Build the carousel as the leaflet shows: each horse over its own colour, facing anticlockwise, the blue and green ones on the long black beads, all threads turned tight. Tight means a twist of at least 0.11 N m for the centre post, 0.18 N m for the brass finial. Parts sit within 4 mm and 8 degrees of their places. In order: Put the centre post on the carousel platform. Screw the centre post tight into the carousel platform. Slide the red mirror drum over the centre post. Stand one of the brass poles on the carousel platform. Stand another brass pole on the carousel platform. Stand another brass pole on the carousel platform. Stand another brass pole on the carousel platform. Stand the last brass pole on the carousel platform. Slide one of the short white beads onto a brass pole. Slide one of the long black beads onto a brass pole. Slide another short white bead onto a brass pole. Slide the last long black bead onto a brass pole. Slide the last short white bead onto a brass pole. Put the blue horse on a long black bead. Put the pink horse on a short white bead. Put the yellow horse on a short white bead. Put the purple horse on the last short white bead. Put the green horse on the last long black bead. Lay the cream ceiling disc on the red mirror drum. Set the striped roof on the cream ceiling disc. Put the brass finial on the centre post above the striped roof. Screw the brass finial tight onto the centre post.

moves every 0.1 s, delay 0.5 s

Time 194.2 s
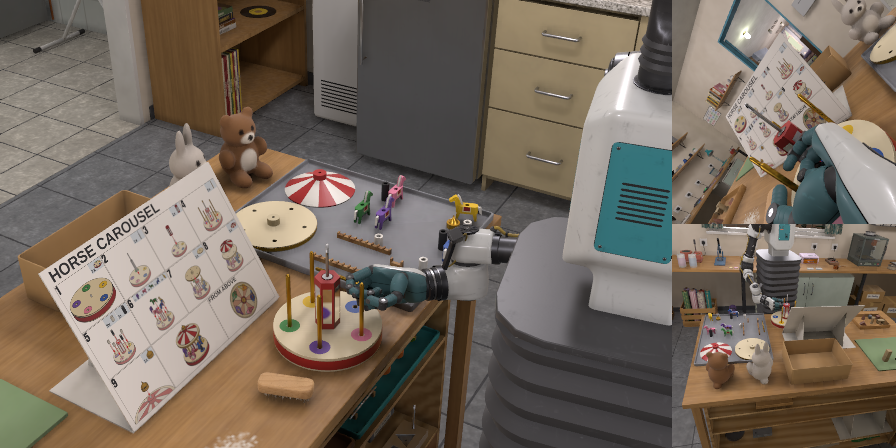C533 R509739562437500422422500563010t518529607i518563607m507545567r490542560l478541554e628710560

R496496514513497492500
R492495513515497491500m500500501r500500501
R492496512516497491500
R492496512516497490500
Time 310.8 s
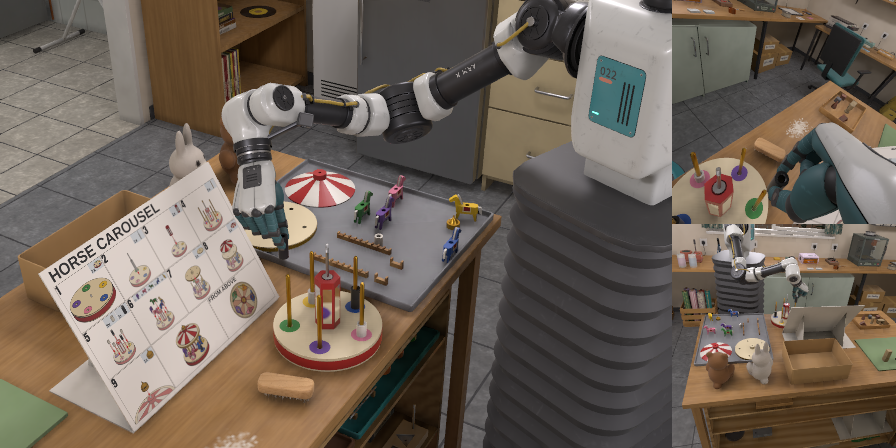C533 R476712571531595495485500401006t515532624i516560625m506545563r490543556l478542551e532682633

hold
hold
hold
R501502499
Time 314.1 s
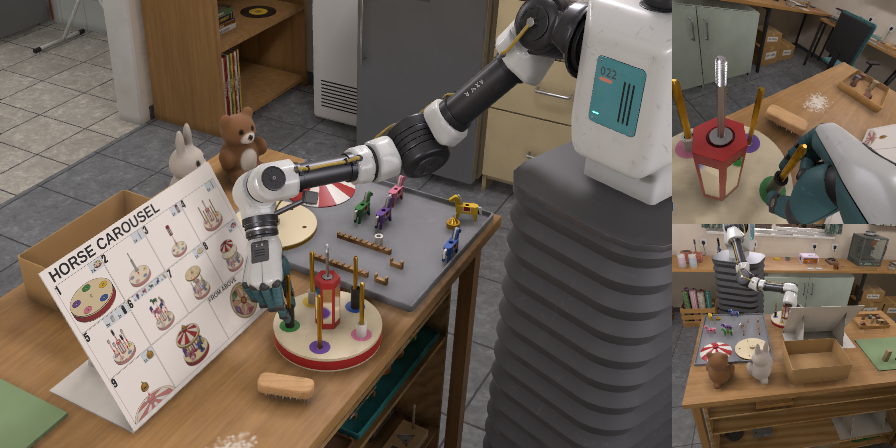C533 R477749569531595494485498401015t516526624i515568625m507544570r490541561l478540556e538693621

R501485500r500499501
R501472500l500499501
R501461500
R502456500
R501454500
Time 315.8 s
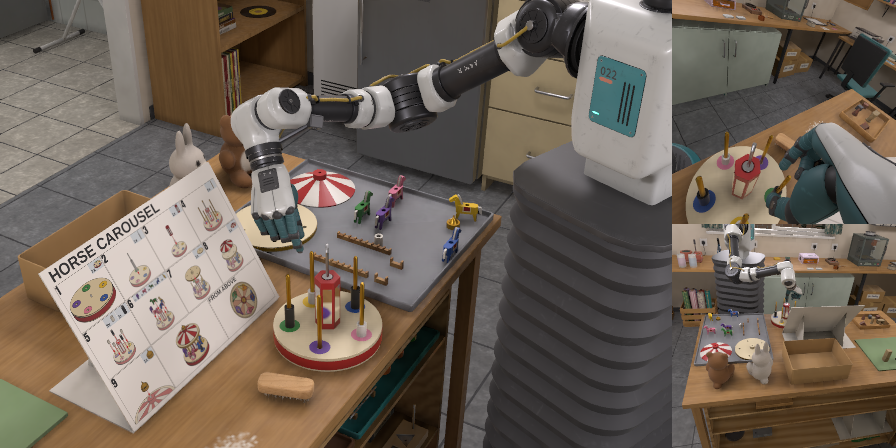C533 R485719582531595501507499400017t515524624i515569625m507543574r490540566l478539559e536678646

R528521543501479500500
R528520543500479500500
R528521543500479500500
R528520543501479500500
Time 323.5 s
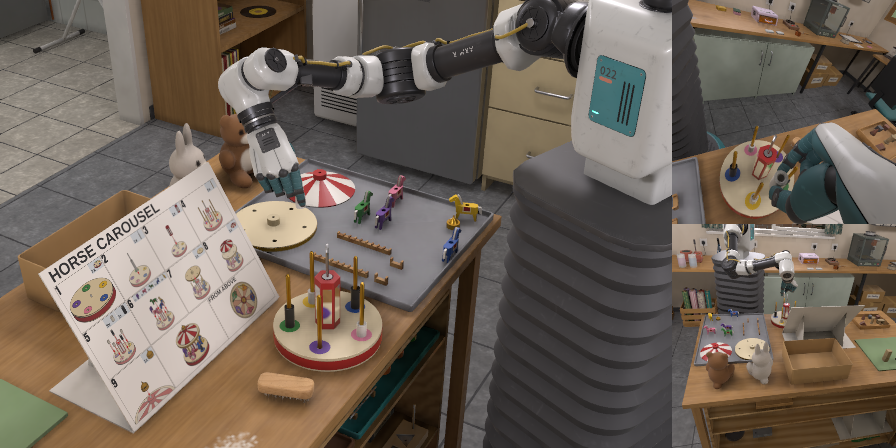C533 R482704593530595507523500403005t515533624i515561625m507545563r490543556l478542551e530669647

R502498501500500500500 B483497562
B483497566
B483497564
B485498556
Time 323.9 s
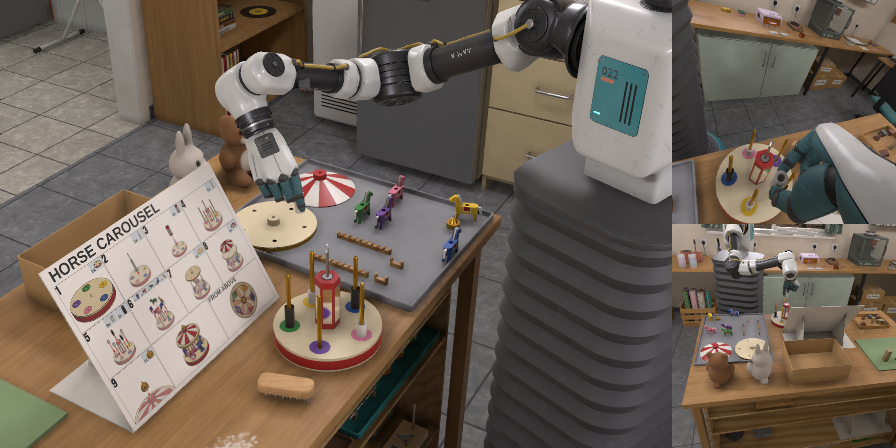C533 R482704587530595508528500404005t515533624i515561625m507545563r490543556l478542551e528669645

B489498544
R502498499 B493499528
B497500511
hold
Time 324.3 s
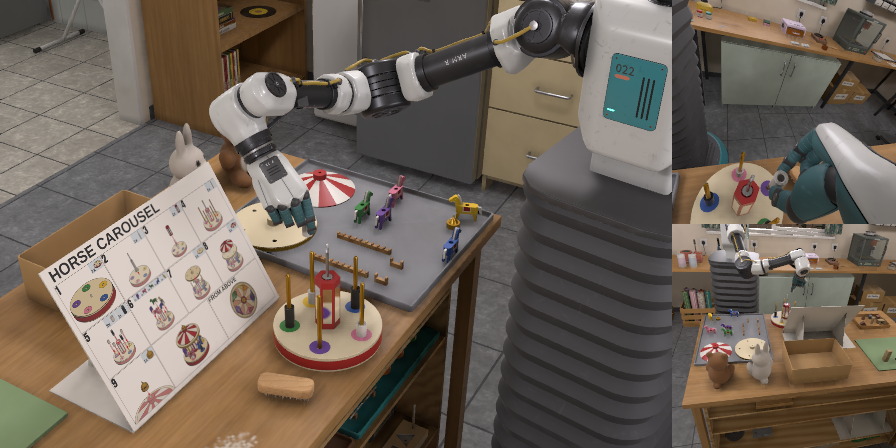C533 R487704567528595514545500411005t515533624i515561625m507545563r490543556l478542551e521670632

hold
R501509499 B500500500
R501521499
R501532499
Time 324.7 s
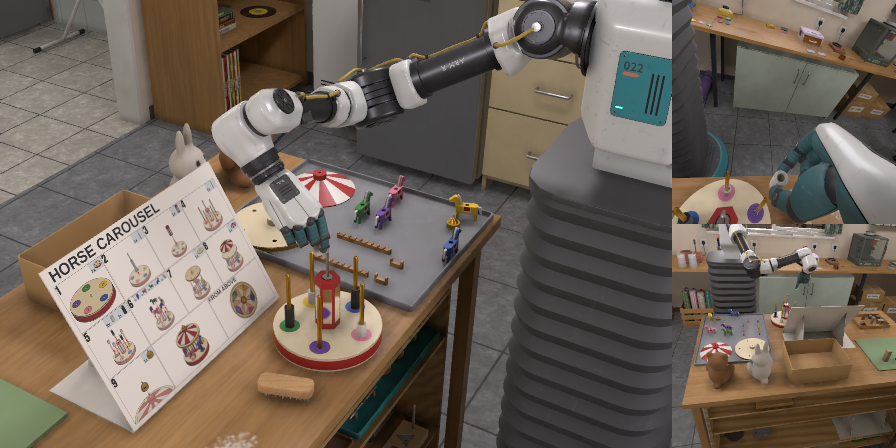C533 R491704555526595517555500417005t515533624i515561625m507545563r490543556l478542551e517670622

R500536499500499499500
R501533498
R501525498
R501514499
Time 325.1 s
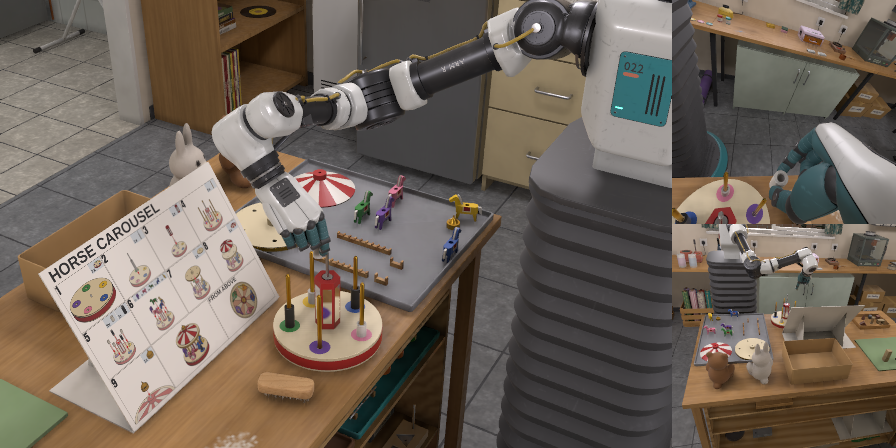C533 R491708554526595517555500416005t515533624i515561625m507545563r490543556l478542551e518672621

hold
hold
hold
hold
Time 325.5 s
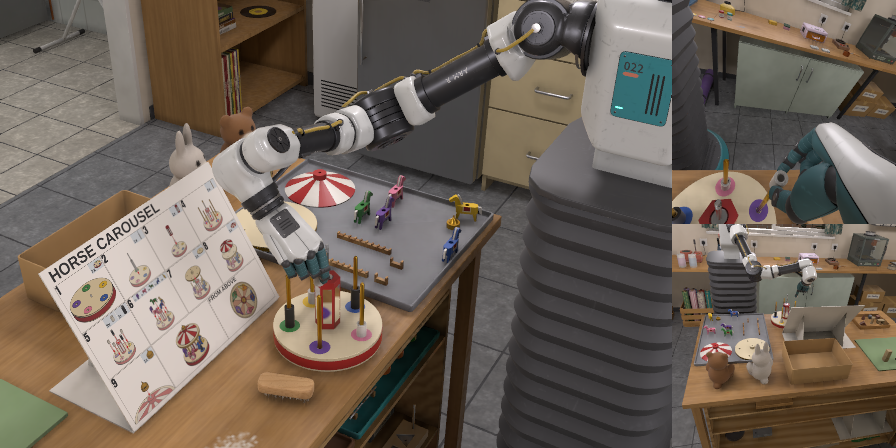C533 R491720554527595517556499417005t515533624i515561625m507545563r490543556l478542551e521677617

R501502501
R501507502499501501500
R502511501
R502513501
R502522500
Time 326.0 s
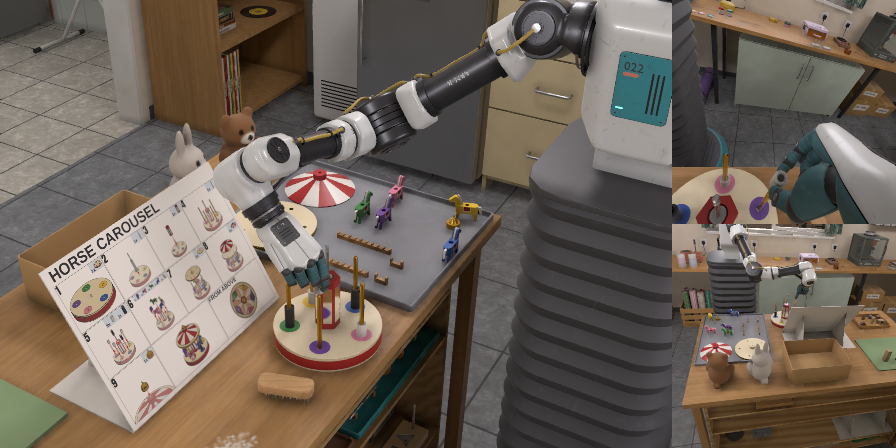C533 R491723554527595517556499417005t515533624i515561625m507545563r490543556l478542551e522679616

R501531499
R501538499
R501539499
R501538500
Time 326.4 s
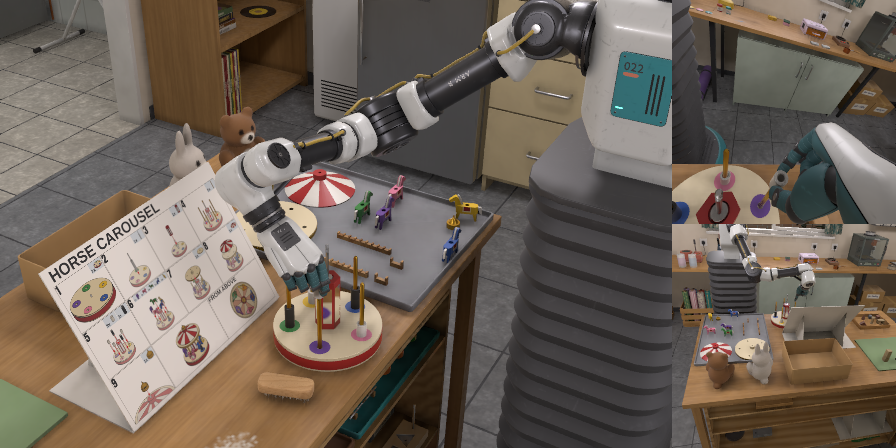C533 R491726554526595516555499416005t515533624i515561625m507545563r490543556l478542551e523680617

R501535500
R502526500
R502516500
R501505500
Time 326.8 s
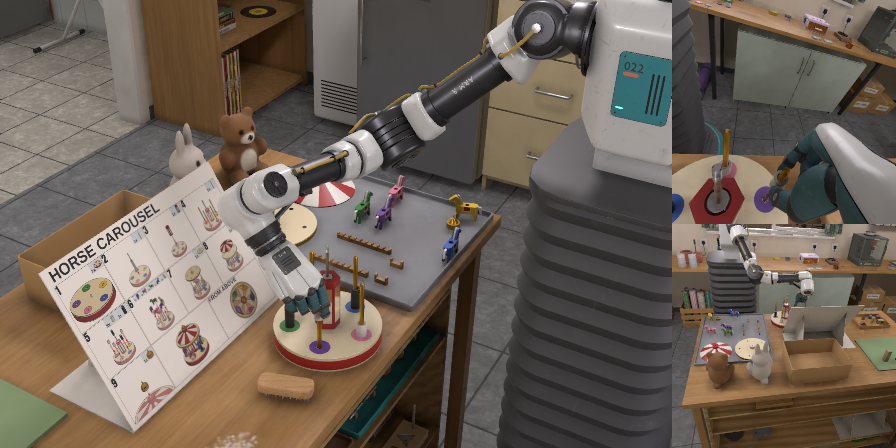C533 R491741554527595516555498416005t515533624i515561625m507545563r490543556l478542551e527686610

hold
hold
hold
hold
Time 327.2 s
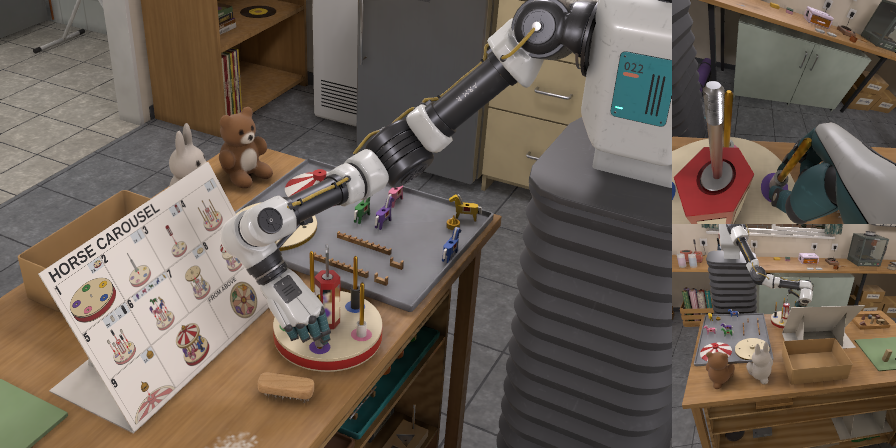C533 R491752554527595516555498416005t515533624i515561625m507545563r490543556l478542551e528688604

hold
R501498501
hold
hold
R501498500
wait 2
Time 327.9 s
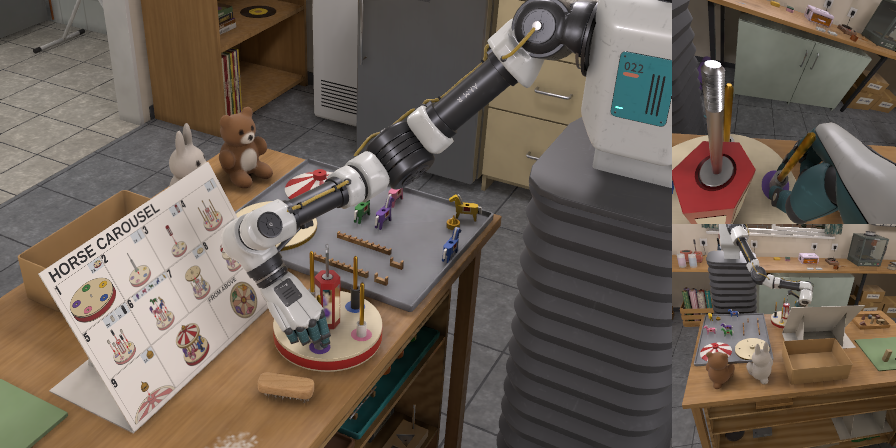C533 R491753554526595516555499417005t515533624i515561625m507545563r490543556l478542551e529689603

Rt501506499i501495499
Rt500502500i500498500
Rt500499500i500501500
Rt500497500i500503500
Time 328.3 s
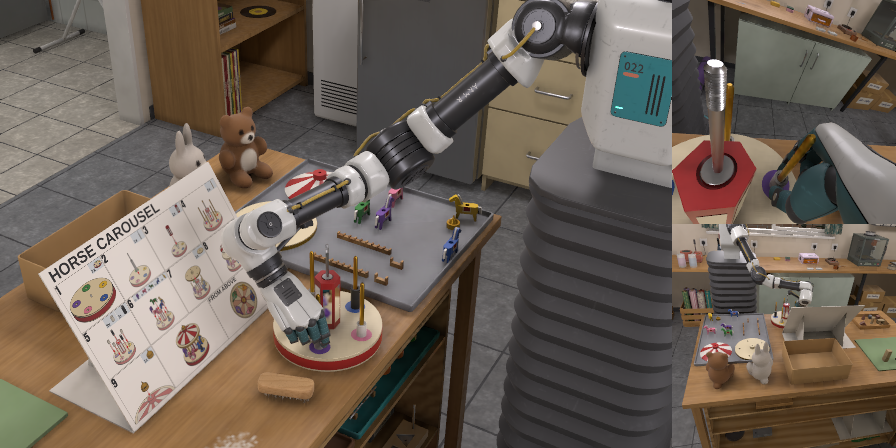C533 R491753554526595516555499416005t515533624i515561625m507545563r490543556l478542551e529689603

Rt500497500
hold
Rt500497500i500501500m500499504r500498504l500499503
Ri500502500m500500506
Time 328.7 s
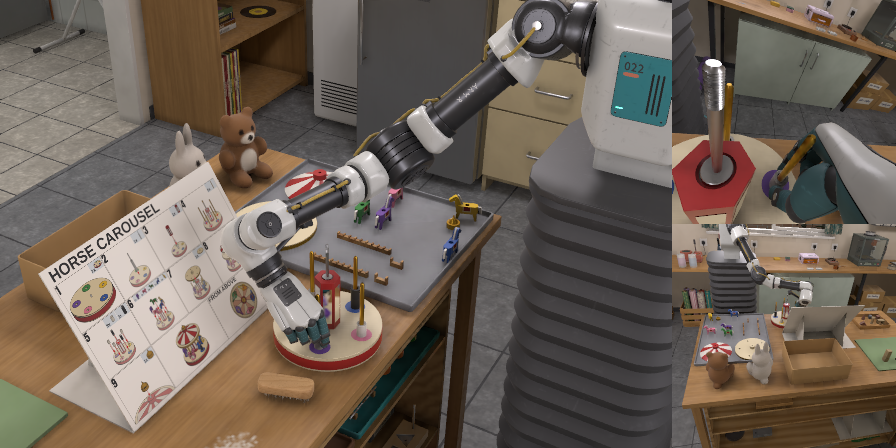C533 R491753554526595516555499417006t515533624i515562625m507545563r490543556l478542551e529689603

Rt500498500m499500506r500498507l501498506
Rm499498504r500500504l500499504
R502496500t500499500m500499504r500500504l500500503
R502486500m500499503l500500502
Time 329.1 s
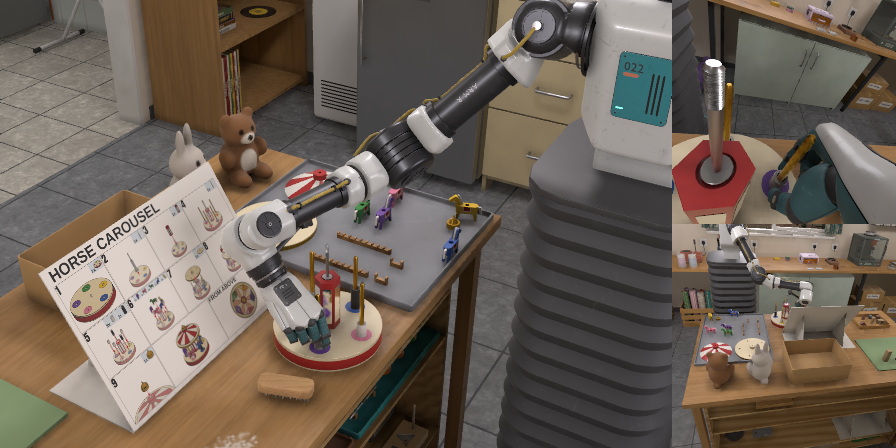C533 R491753554526595516555499416010t515530624i515565625m507545563r490543556l478542551e529689603

R501473500r500500502
R501462500m500501502
R501458501r500499501l501500501
R502456501r500499501
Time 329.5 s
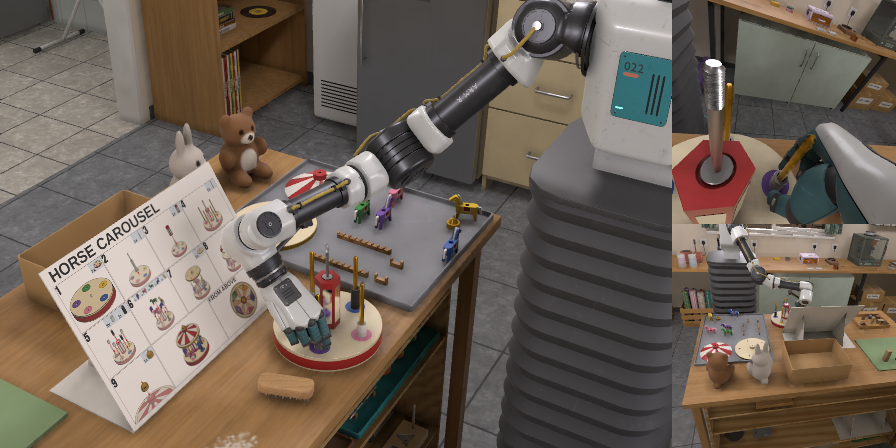C533 R491753554526595516555499416013t515527624i516567625m506543570r490541562l478540556e529689603

R502455500
R501452500r500500501l500499501
R501448500
R501446501
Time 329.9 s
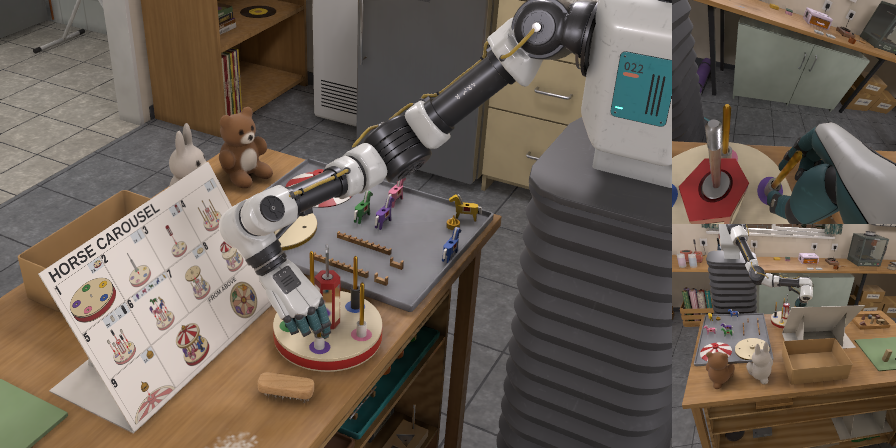C533 R491745554526595516555499416013t515527624i516567625m506543573r490541565l478540558e527687608

R501448500
R501458500
R501471500
R501484500
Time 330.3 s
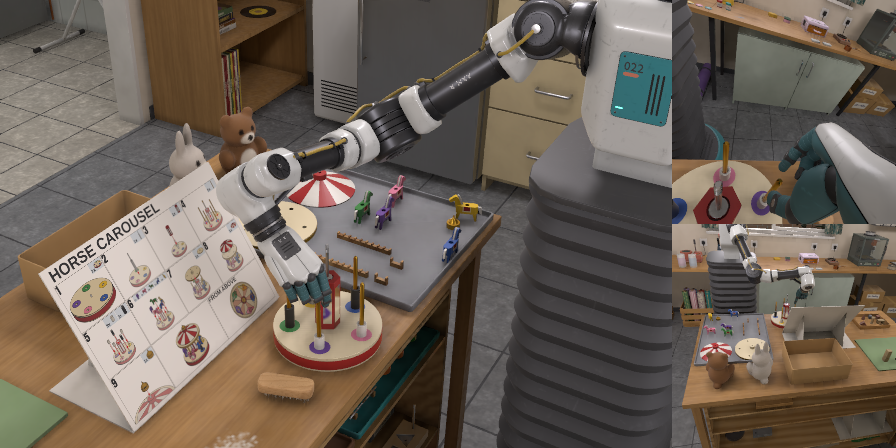C533 R491728554526595516555499417014t515527624i516567625m507543574r490540566l479539559e523681616

hold
hold
hold
hold
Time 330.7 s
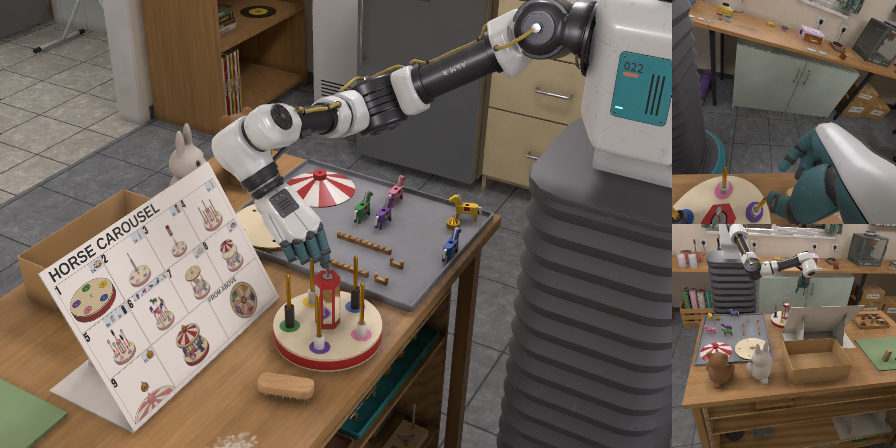C533 R491708554526595516555499417014t515527624i516567625m507543574r490540566l478539560e518672621

hold
R502499500
hold
hold
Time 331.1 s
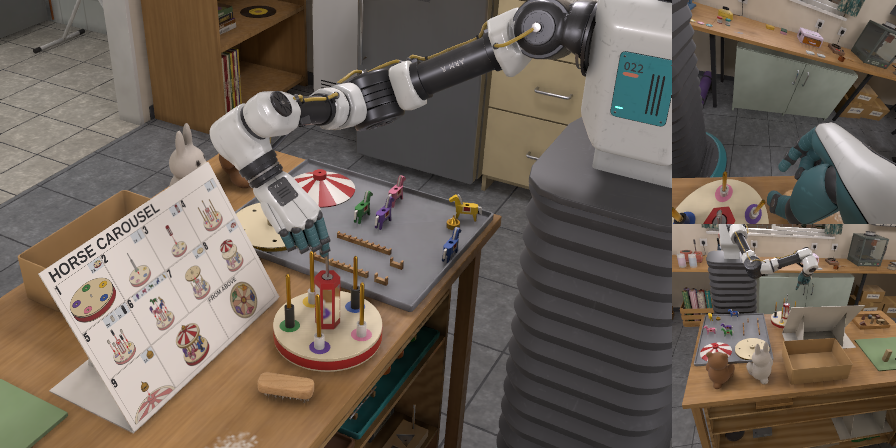C533 R491705555526595516555499416014t515527624i516567625m507543574r490540566l478539560e517670621

hold
B501502497
B504507489
B508515477
R503498497 B512523463
B516530452
B520536442
B523541435
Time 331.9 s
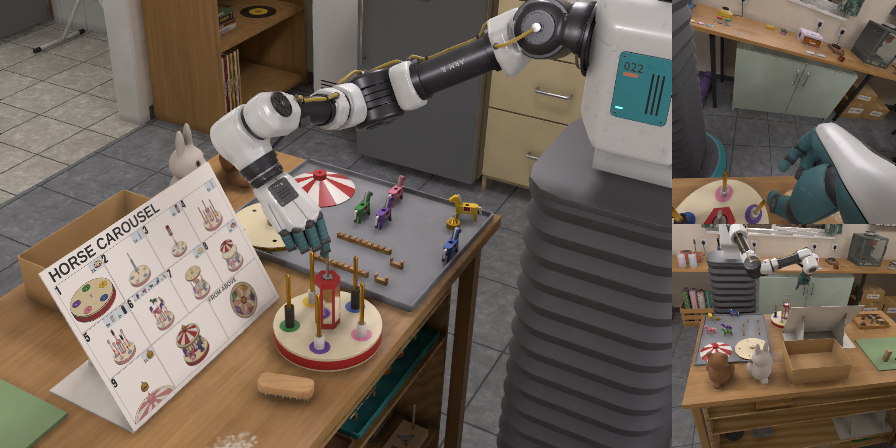C533 R491705555526595516555499416014t515527624i516567625m507543574r490540566l478539560e517670622

B525544429
B527547424
B528547423
B528547423
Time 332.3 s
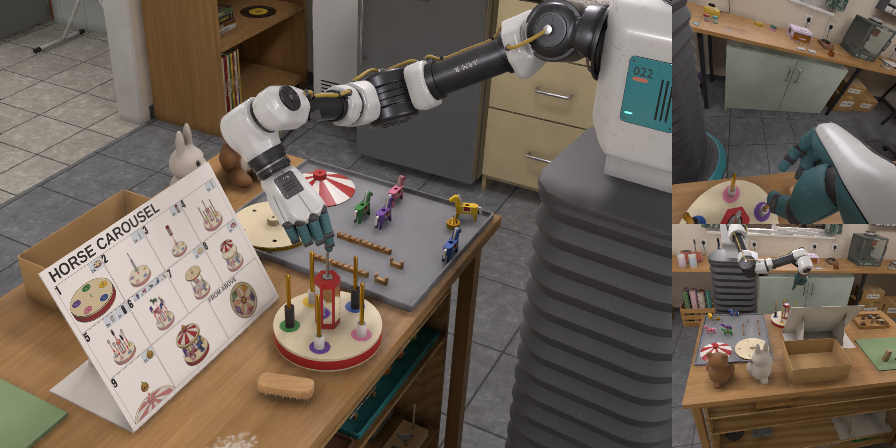C533 R494705560528595513546499411014t515527624i516567625m507543574r490540566l478539560e527670624

B526545426
B524542431
B521537439
B518533447
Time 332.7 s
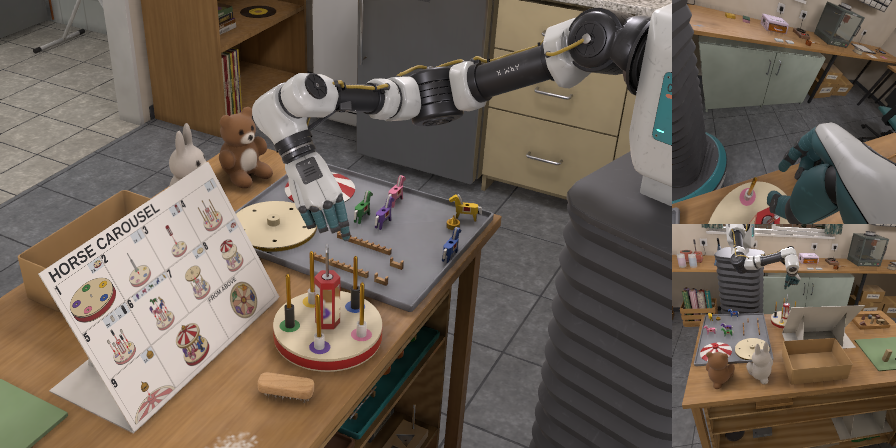C533 R502705569530595507526499404014t515527624i516567625m507543574r490540566l478539560e547670624

B515527457
B511519469
B506511482
hold
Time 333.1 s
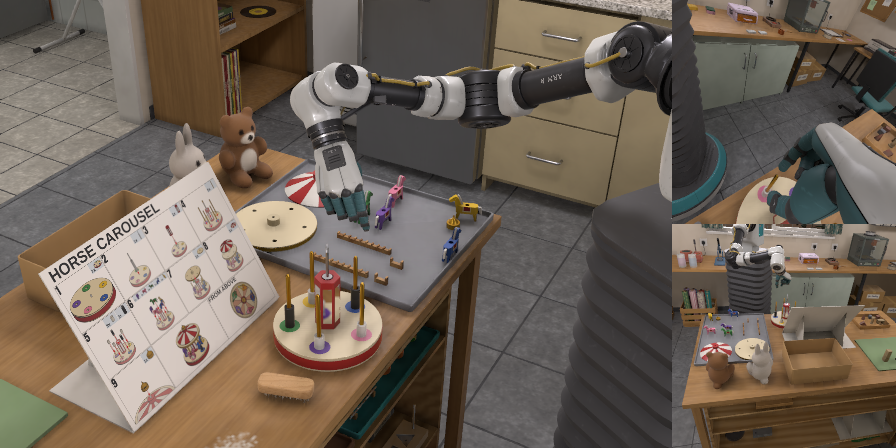C533 R512705576531595500504499400014t515527624i516567625m507543574r490540566l478539560e569670621

hold
hold
hold
hold
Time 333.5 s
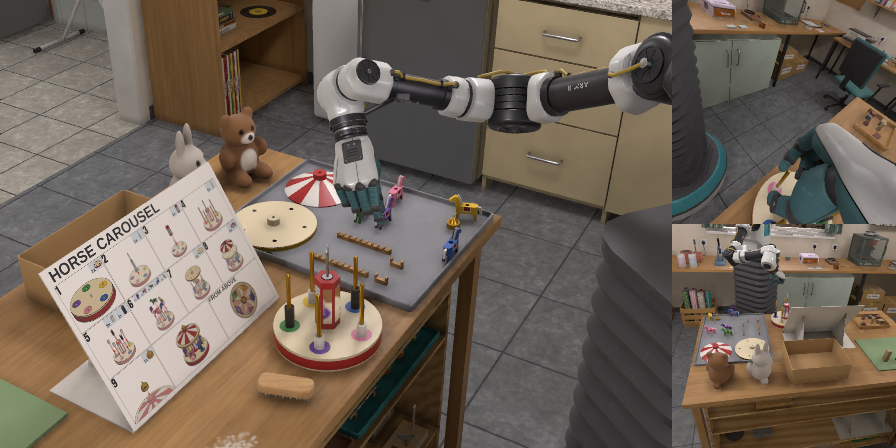C533 R518705580530595496490499400014t515527624i516567625m507543574r490540566l478539560e581670616

hold
hold
hold
hold
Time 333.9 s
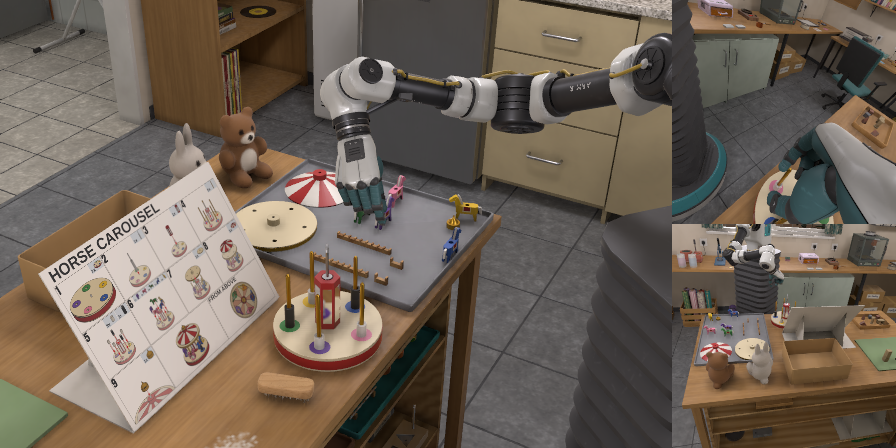C533 R519705581530595495490499401014t515527624i516567625m507543574r490540566l478539560e582670616

R503501502503503499500t500498500i499502500
R505503504507506498500
R508506507511509496500
R509507509514512495500
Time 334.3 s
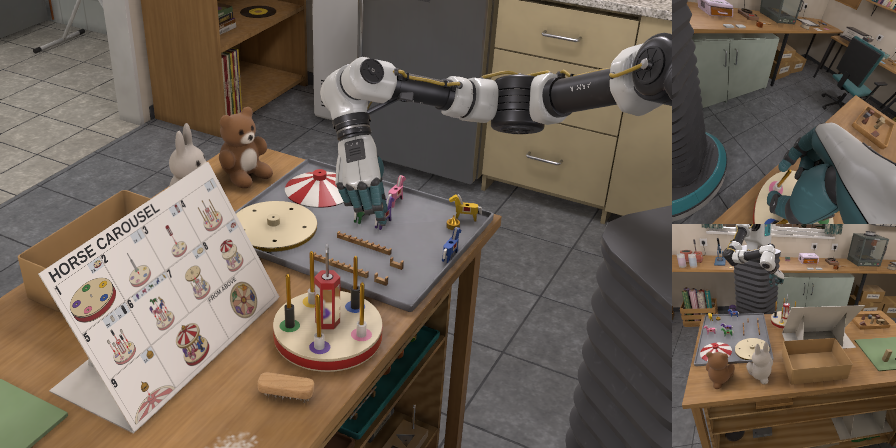C533 R519705580530595496490499401014t515527624i516567625m507543574r490540566l478539560e582670616

R510508511515513495500
R510509512515514495500
R510510512515514496500
R510510512516514496500
